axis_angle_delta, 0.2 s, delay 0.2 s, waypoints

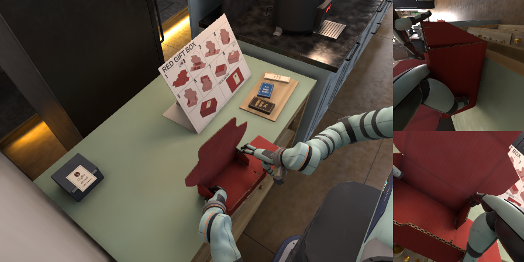R 413 -50 51, 20 19 -96, 95 -28 14, 81, tips -21 -11 92, 18 110 90, 4 110 91. L 489 111 29, 72 -7 -69, 11 99 1, 4, tips 14 -32 103, 17 -49 103, 4 -49 104. Base. Camera 237 406 853, 42 -47 -78, -80 -60 -7

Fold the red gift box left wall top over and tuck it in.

right position: 0.0 0.0 -0.2; rotation: 0.35 0.93 0.08 1.0; thumb: 0.0 0.0 0.0; index: 0.0 0.0 0.0; middle: -0.1 -0.5 0.3
left position: 0.0 0.0 -0.7; rotation: -0.55 -0.67 -0.49 1.3; gripper: 0.0; thumb: -0.1 -1.9 -0.9; index: 0.0 0.2 -0.1; middle: 0.0 0.8 -0.4
base: 0.0 -0.1 0.0
